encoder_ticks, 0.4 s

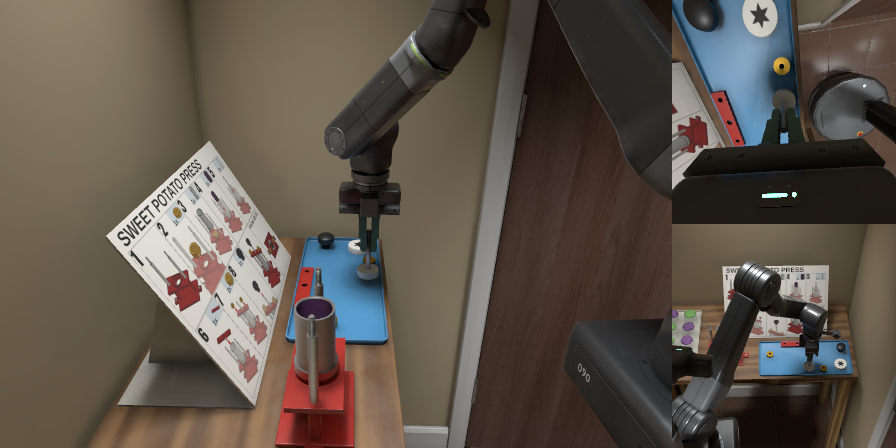R joints 43 54 80 0 46 -125, 411 -421 87, -1 0 -100, -99 14 0, 9. Torso joints 482. Base. Camera 511 359 498, -4 -90 -43, -100 5 0
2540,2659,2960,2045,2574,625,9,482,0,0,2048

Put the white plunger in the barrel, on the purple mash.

2508,2549,2971,2045,2673,655,0,482,0,0,2048
